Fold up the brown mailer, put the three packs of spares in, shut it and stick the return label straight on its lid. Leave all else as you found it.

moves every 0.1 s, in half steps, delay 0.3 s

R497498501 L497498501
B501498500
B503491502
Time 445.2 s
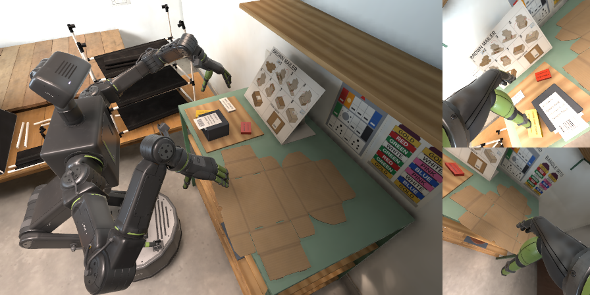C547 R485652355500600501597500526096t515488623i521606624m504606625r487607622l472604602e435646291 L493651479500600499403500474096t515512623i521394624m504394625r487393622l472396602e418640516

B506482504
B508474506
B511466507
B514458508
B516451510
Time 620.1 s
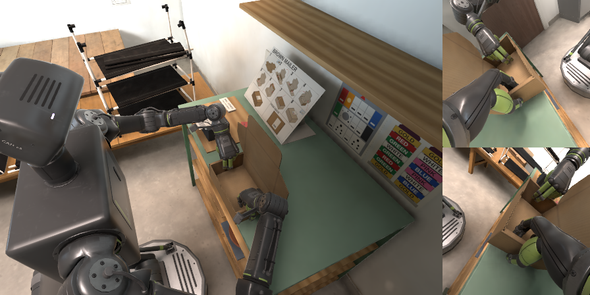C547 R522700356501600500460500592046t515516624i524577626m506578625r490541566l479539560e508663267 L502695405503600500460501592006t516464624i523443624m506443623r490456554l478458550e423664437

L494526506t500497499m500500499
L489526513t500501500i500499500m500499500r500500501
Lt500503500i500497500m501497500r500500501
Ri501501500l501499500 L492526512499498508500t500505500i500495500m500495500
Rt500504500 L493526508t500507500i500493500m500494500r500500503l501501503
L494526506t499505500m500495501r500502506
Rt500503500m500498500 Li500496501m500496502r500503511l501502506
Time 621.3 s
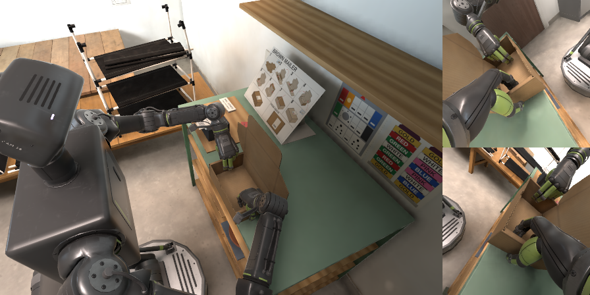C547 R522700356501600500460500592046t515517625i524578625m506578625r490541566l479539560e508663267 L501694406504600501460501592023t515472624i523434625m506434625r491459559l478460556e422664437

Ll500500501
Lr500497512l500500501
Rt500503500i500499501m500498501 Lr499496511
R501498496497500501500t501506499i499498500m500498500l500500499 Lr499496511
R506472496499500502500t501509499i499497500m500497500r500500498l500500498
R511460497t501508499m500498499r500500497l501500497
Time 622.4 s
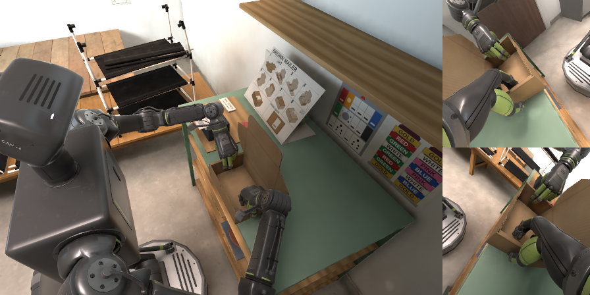C547 R523694355500600500460500592038t515521624i523574625m506574624r490541563l479539557e510661267 L501694406505600500460502591023t515472625i523434625m506435625r490461566l478461559e421664437

R501498492t500508499i500496500m500496500l500500498 L495506503t500499499i500505500m500505500
R500498494t500508498i500496499m500496499r500501497l500501498 L494506504i500505500m500505500
R500498494i500496500m500496500l500501498 L495506503i500505500m500505500
R501498492t500506499i500496500m500496500r500501498l500501498 Lt500498499i500501499m500501499
Rr500501498 Lt500493499i500502499m500502498r500500501
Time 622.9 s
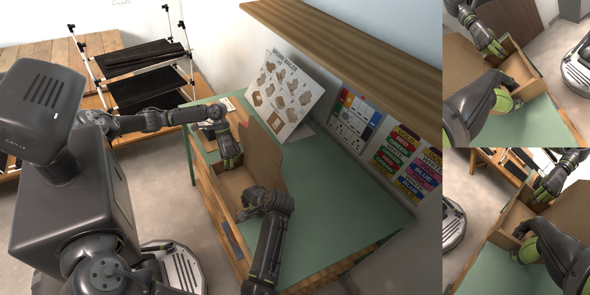C547 R524693353500600499460501592023t516530623i523569625m506568624r490542559l479540553e510660265 L503694405501600500460500592009t515467625i523443626m506443626r490460564l478461559e424663437

R499500497t500504499i500497499m500497499l500501499 Lt501488497i499503498m499504497r500499498l501499498
Rt500505499i500497499m500497499 Lt501487496i499505498m499506497r500500497
Lr500500497l501499497
Li499506498r500500497
Rt500505499i500499500m500499500 Ll500500498
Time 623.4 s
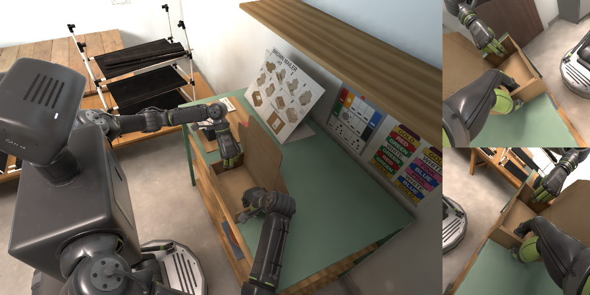C547 R525693352500600500460500592014t516535622i523564624m506564624r490543556l478541551e510660264 L502694405501600500460500592006t515466624i524444625m507444625r490459564l479461559e424663437

Ri500499500 Lr500500497l500500498
Ri500499500m500499500 Lt502489497l500500498
Ri500499500m500499500
Rt500506498i500499500m500499500 Lr500499498l500499498
Ri500499500
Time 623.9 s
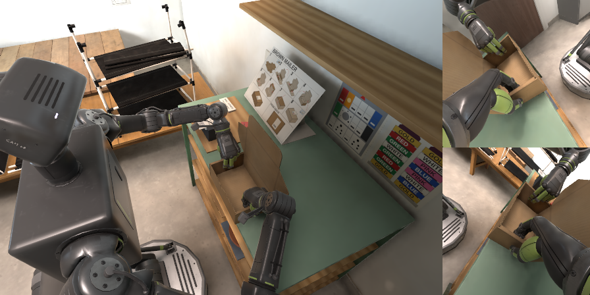C547 R525693352500600499460501592010t516536623i523561624m506561623r490543556l478542551e510660264 L502694405500600500460500592005t515465624i524445625m506445625r490459559l479460555e424663437

Ri500499500m500499500
Lr499499499l500499498
Ri500499500
hold
R498498499m500499500 L497502501
R498496499 L501500503
R513496492 L516498495
R539496479i500499500 L540498482
R561498468t500505499i500498500m500498500 L559498469
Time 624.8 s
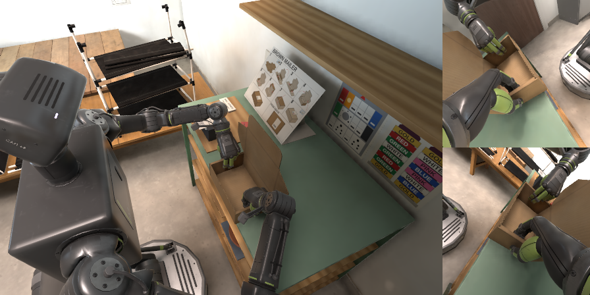C547 R525693352500600499460501592008t515537622i523559624m506559623r490543556l478542551e510660264 L502694406500600500460500592005t515465624i524445625m506445625r489458556l478458551e424663437

R571498463 L572498461
R576498460i499497499m500497499 L576498460
R576498460t501506499 L576498460
R571498463i499497499m500497499 L571498463
R559500469 L559498469
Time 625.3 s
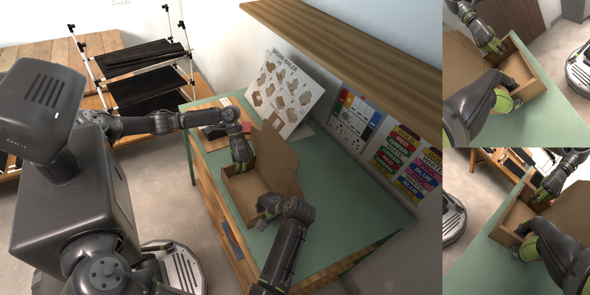C547 R540692345500600500460500592007t515538623i523560624m506559624r490543556l478542551e512657263 L518694399499600500460500592005t515465624i524445625m506445625r489458556l478458551e440662429

R539502479i500497499 L539498479
R515506492t500506498i500496499m500496499 L516498490t501489497
R501508498 Lt501495499i499503499m500503499
Lt500500499i500499500m500499500
R498508499t500507498 L498500499500502500500t500502500i500497500m500497500
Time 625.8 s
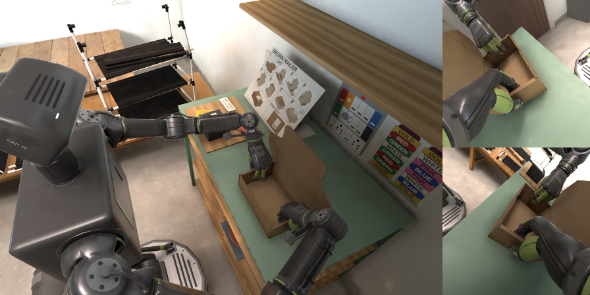C547 R554692338500600500460500592006t516538623i523559624m506559624r490543555l478542551e514653265 L532694392499600500460500592005t515465624i524445625m506445625r489458556l478458551e453658421

Lt500504500i500495500m500495500
L498498499t500510500i500488500m500488500r500500502l500501502
Lt500510500r501503504l500501503
Lt500505500i500493500m500493500r500502506l501503504
Lr500501503l501501505
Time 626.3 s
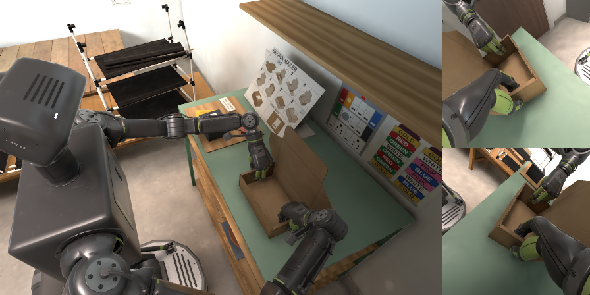C547 R554692338500600501460500592006t516538623i523559624m506559624r490543555l478542551e514653266 L532694392500600500461500592016t515470624i524439625m506439625r489458557l478459551e453658420

Lr500500502
Li500499500m500499500r500500502l501500503
L500484500l500500502
L500462500r500500503
L497444501l500500501
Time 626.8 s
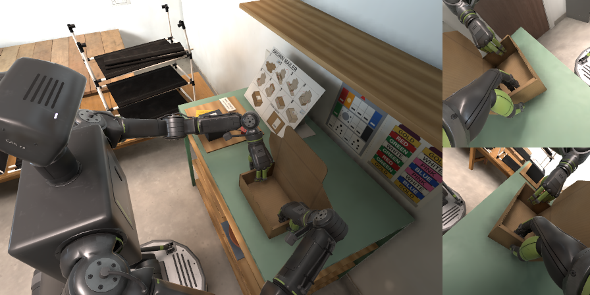C547 R554692338501600501460500592006t516538623i523559624m506559624r490543555l478542551e514653266 L532694392500600500460500592029t515475624i524432625m506432625r490460562l478460557e453658420

L494436500r500500502
L486424497
L476412496r500500501
L478428497
L488466498
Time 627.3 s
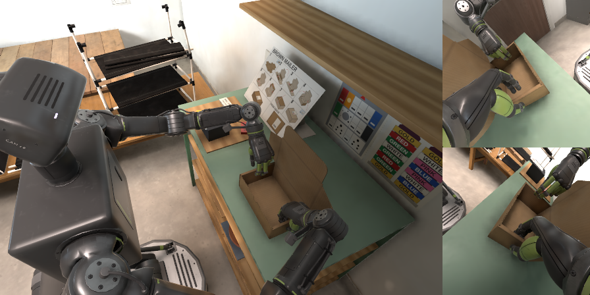C547 R554692338501600501460500592006t516538623i523559624m506559624r490543555l478542551e514653266 L531682392500600500461500592029t515475624i524431625m506431625r490460565l478461559e454654422

L496492499
hold
hold
hold
hold
L499498497
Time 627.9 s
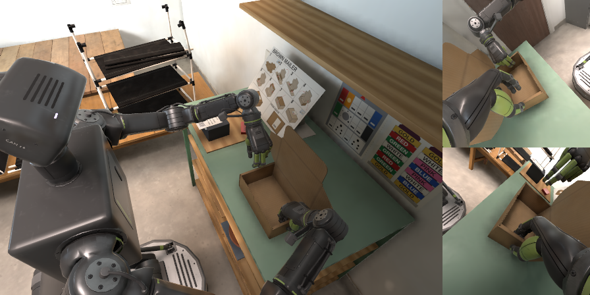C547 R554692338501600501460500592006t516538623i523559624m506559624r490543555l478542551e514653266 L528670392500600500461500592029t515475624i524431625m506431625r490460566l478461559e454650425

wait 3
R496508499
R493508496 B502501500
R491508491 B504502500
R487508487 B507503500
R484508484 B508504500
R484508484m499496498e495502477 B509504501
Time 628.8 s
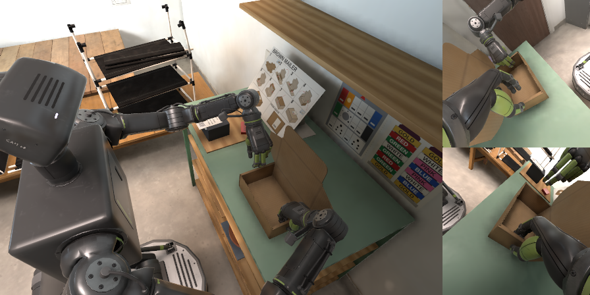C547 R554692338501600501460500592006t516538623i523559624m506559624r490543555l478542551e514653265 L528670392500600500461500592029t515475624i524431625m506431625r490460566l478461559e454650425

R484508484 B508504501
R484508484 B508504500
R485508487 B507503500
R487508489 B506502500
R491508491 B504502501
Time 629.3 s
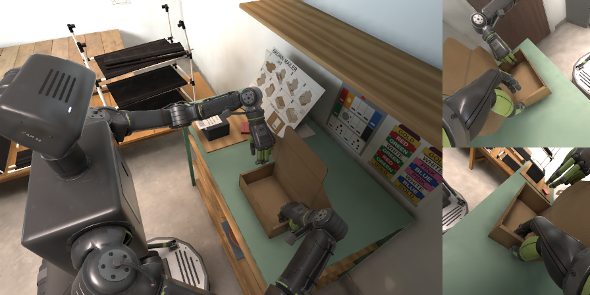C547 R554692338501600501460500592005t516538623i523559624m506558624r490543555l478542551e516653264 L531670395500600500460500592029t515475624i524431625m506431625r490460566l478461559e457650428

hold
hold
hold
R494508498 B501500500
R493508496 B502500500
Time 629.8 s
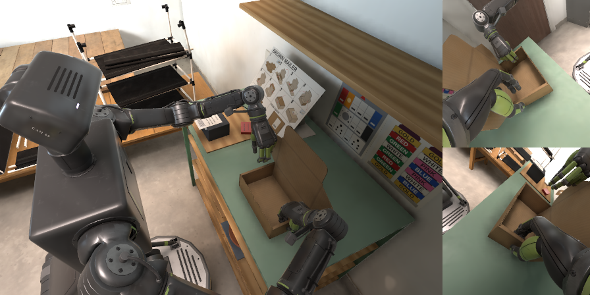C547 R554693338501600500460500592005t516538623i523559624m506558624r490543555l478542551e517654263 L533670397500600500460500592029t515475624i524431625m506431625r490460566l478461559e459650431

R493508496 B502501500
R493508496 B502501500
R492506493 B503501500
R490508492 B504502500
R490508492 B504502500
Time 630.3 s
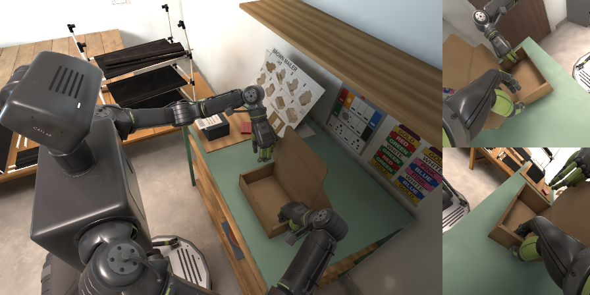C547 R554693338501600500460500592005t516538623i523559624m506558624r490543555l478542551e518654263 L533670398500600500460500592029t515475624i524431625m506431625r490460566l478461559e459650431

R490506492 B504502500
R491506491 B504502500
R491508491 B504502500
R491508491 B504502500
R489506490 B505502500
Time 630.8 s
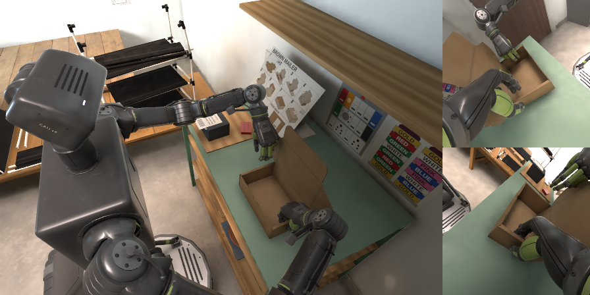C547 R554693338501600500460500592005t515538623i523559624m506558624r490543555l478542551e518654262 L535670399500600500460500592029t515475624i524431625m506431625r490460566l478461559e461650433

R489506490 B505502500
R489506490 B505502500
R489506490 B505502501
R489506490 Ll501500501 B505502501
R489506490 B505502500
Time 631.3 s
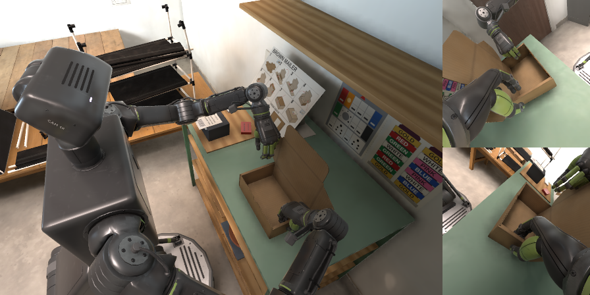C547 R554693338501600500460500591005t515538623i523559624m506558624r490543555l478542551e519655261 L537670402500600500460500592029t515475624i524431625m506431625r490460566l478461559e463650435

R489506490 B505503500
R489506490 B504503500
R491506491 B504502500
R490506492499502502500 B504502500
R490506492 B504502500
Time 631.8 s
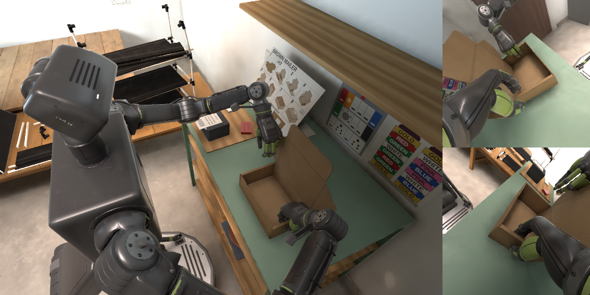C547 R554693338501600500460500591005t515538623i523559624m506558624r490543555l478542551e520655261 L538670404500600500460500592029t515475624i524431625m506431625r490460566l479461560e464650437

R490506492 B504501500
R490506492 B504501500
R492506493 B503501501
R492506493 B502501500
B502501500
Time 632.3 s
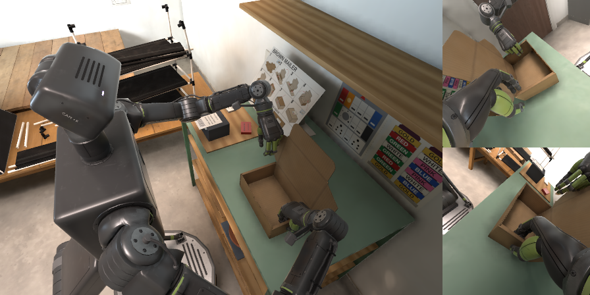C547 R554693338501600500460500592005t515538623i523559624m506558624r490543555l478542551e520655260 L540670406500600500460500592029t515475624i524431625m506431625r490460566l479461560e466650439

R493506496 Ll500500499
R493506496 B501501500
hold
B501500500
hold
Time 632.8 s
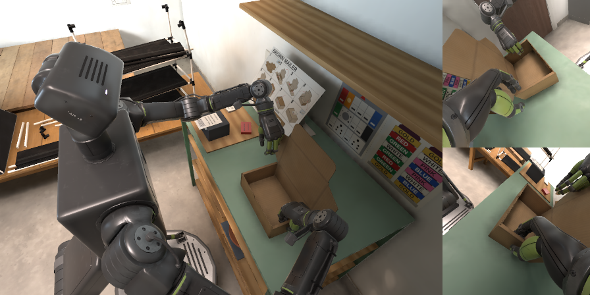C547 R554693338500600500460500592005t515538623i523559624m506558623r490543555l478542551e521655260 L541670406500600500460500592029t515475624i524431625m506431625r490460566l479461560e467650440

Ll500501500
hold
Ll500500501
hold
hold
R498502499500500500500 L487500513500484500500t500510500i500490500m500491500
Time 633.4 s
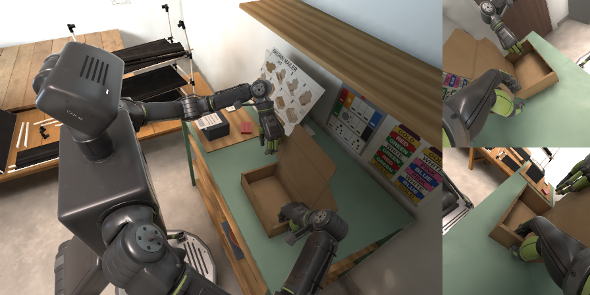C547 R554693338500600500460500592005t515538623i523559624m506558623r490543555l478542551e521655260 L541670407500600500460500592029t515475624i524431625m506431625r490460566l479461560e467650440

R498508499 L475500525500468500500t500519500i500481500m500481500
L470500532500462500500m500483500
L470500532501462498500
L471502530501462498500
L472502528498464499500
L473500531498464499500
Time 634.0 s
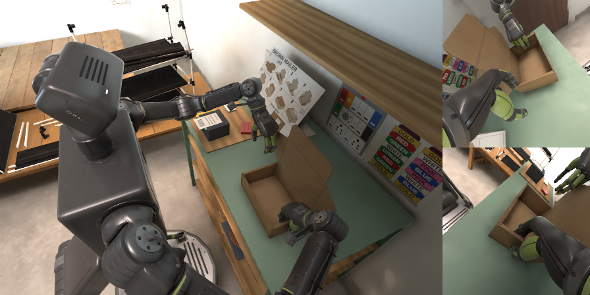C547 R554693338501600501460499592005t516538623i523559624m506558623r490543555l478542551e521655260 L536671412500600500441500581064t515492625i524414625m506413625r490460566l479461560e460654444

L472500533500462500500
L472500533500462500500
L471502537500462500500
L472500547500462500500
L472500560500464500500
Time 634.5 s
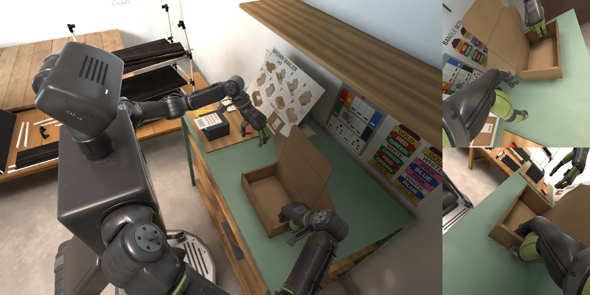C547 R554693338501600501460499592005t516538623i523559624m506558623r490543555l478542551e521655260 L529671420501600500417501555067t515494624i524412625m506412625r490460566l479461560e447658451

L475500582500468500500
L478500598500470500500
L480498605500472500500
L479500607502472501500
L479500607502472501500
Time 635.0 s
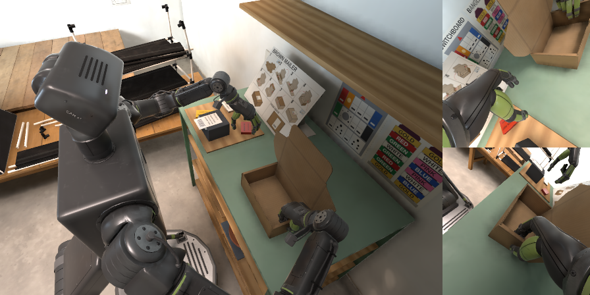C547 R554693338501600501460499592005t516538623i523559624m506558623r490543555l478542551e521655260 L522672437501600500403501525067t515494624i524412625m506412625r490460566l479461560e434658456

Rt500508497m500497499 L480498605500472500500
L482498606500472500500
L482498606500472500500
L480498605503474499500
L480498605503474499500
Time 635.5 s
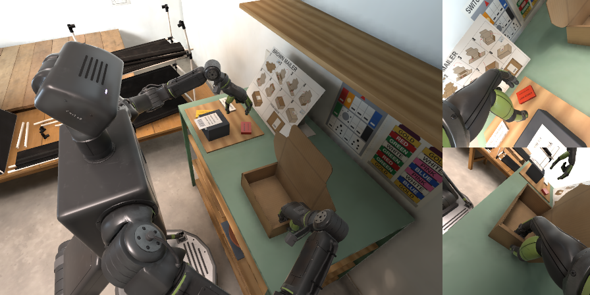C547 R554693338501600501460499592005t516538623i523559624m506558623r490543555l478542551e521655260 L516672466501600500400501499067t515494624i524412625m506412625r490460566l479461560e423654461

L480498605502472501500
L482498604500472500500
L482500604501472498500
L482510599503474499500
L487542571502480501500
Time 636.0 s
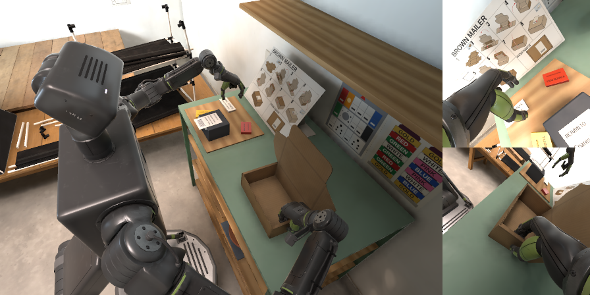C547 R554693338501600501460500592005t516538623i523559624m506558623r490543555l478542551e521655260 L510672495501600500403501474067t515494624i524412625m506412625r490460566l479461560e421649463

L492570537502490501500
L496554513502496501500
L497518501
L501500498
hold
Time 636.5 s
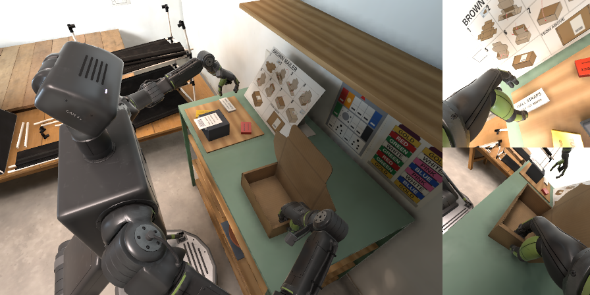C547 R554693338501600501460500592005t516538623i523559624m506558623r490543555l478542551e521655260 L506683515501600500409501458067t515494624i524412625m506412625r490460566l479461560e424650463

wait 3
L501496496
L501494496
hold
hold
L499498497
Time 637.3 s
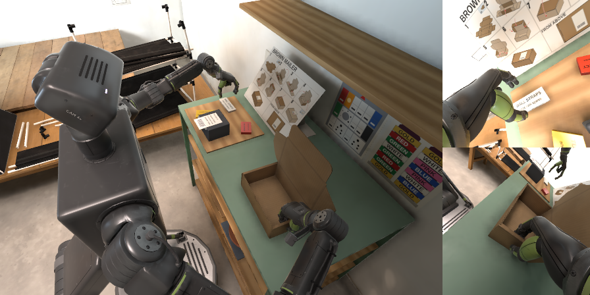C547 R554693338501600501460500592005t516538623i523559624m506558623r490543555l478542551e521655260 L507683515501600501409502458067t515494624i524412625m506412625r490460566l479461560e424650463

hold
L497516501
L495548509
L494568511
L496566505
L497550501
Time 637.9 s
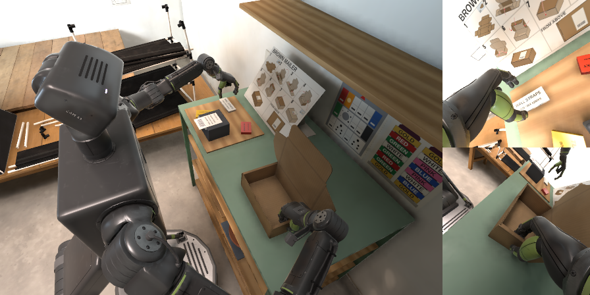C547 R554693338501600501460500592005t516538623i523559624m506558623r490543555l478542551e521655260 L506686515501600501409502458067t515494624i524412625m506412625r490460566l479461560e424650462

L499536497
L499520497
hold
hold
Lt500495500i500506500m500505500
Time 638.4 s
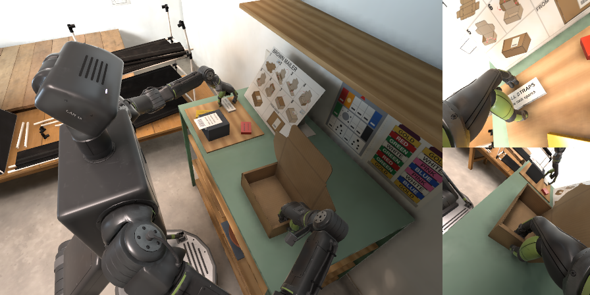C547 R554693338501600501460500592005t516538623i523559624m506558623r490543555l478542551e521655260 L506700516501600501409502458067t515494624i524412625m506412625r490460566l479461560e425655460

hold
Lt500495500m500505500
Lt500495500i500505500m500505500
Lt500495500i500505500m500505500
Rt499509498m501498500 Lt500495500i500505500m500505500
Lt500500501i500505500m500505500
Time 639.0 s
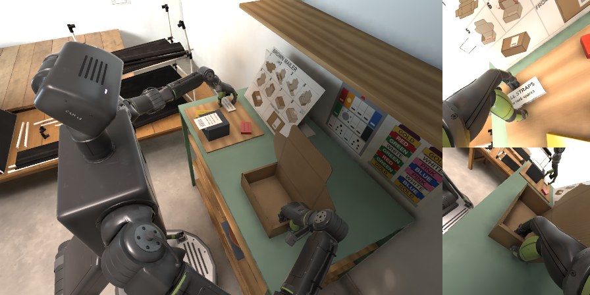C547 R554693338501600501460500592005t516538623i523559624m506558623r490543555l478542551e521655260 L506700516501600501410501457060t515492624i524418625m506417625r490460566l479461560e425655460

Lt500501500i500505500m500505500
Li500505500m500505500
Li500505500m500505500
Li500505500m500505500
Li500505500m500505500
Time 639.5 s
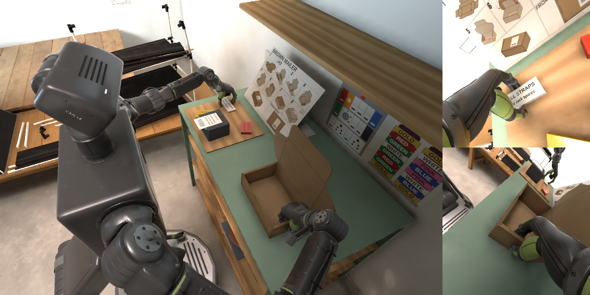C547 R554693338501600501460500592005t515538624i523559624m507558624r490543555l478542551e521655260 L506700516501600501410501457050t515491625i524426625m506425625r490460566l479461560e425655460

Li500505500m500505500
Li500505500m500505500
Li500501500m500505500
Li500499500m500505500
Lt500493500i500502499m500501499
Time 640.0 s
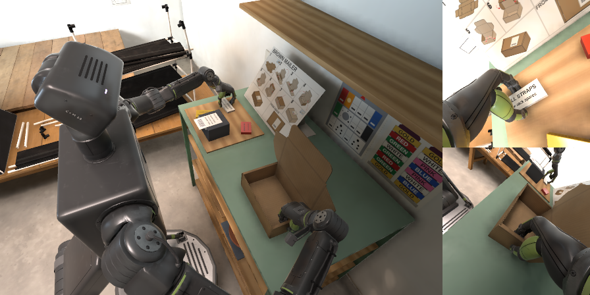C547 R554693338501600501460500592005t515538624i523559624m507558624r490543555l478542551e521655260 L506700516501600501410502457044t515491624i524433625m506432625r490460566l479461560e425655460

Lt501487500i499505499m500503499r500500498l500500498
Lt501482498i499508498m500505497r500500497l501500497
Lt501482498m500506497
Lt501482498i499508498m500508497r500500497l501499497
Rt500509497i500498500m499497499 Li499509498r500500497
Ll500500498
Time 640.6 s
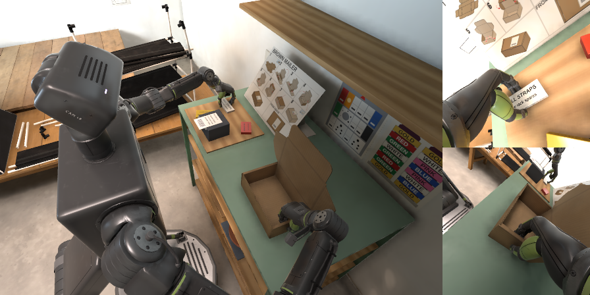C547 R554693338501600501460500592005t515538624i523559624m507558624r490543555l478542551e521655260 L505700516501600501409501458041t515490624i524435625m506435625r490460564l479461558e425655460

Lr500500497l500500498
hold
L501496498r500499497l500499498
L501478498
L501450498
L498416499r500499498l500499498
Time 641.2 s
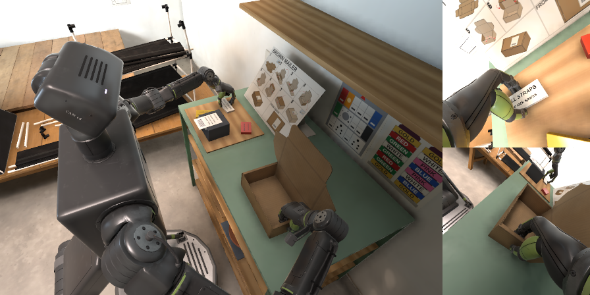C547 R554693338501600501460500592005t515538624i524559625m506558624r490543555l478542551e521655260 L506700516501600501410502457040t515490624i524435625m507435625r490460559l479460554e425655460

L499394497
L501384498
L501386492m499507498r499498499
L506412462
L512444426
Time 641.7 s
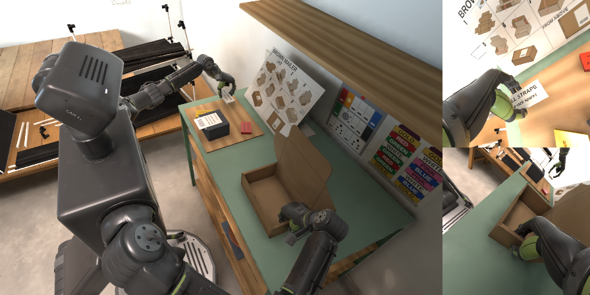C547 R554693338501600501460500592005t515538624i524559625m506558624r490543555l478542551e521655260 L506682516501600501409502458040t515490624i524435625m507435625r490459556l478459551e424650462

L518476403
L519494392e480516496
L521504387500502500500
L519506386
L521506387
